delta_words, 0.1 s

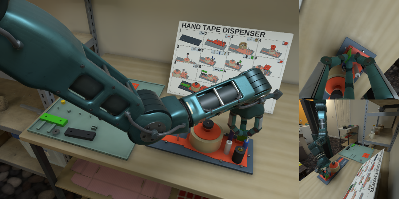R 288 541 504, 14 99 0, -31 5 -95, 1, tips 0 -12 152, 7 4 152, -6 4 152. Base. Camera 614, -1 63 78, 100 1 0

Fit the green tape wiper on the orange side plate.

R right 6 down 3 near 2 tipaway 1 tipleft 4 close 1t500515492i491487492m508489494 B500500500
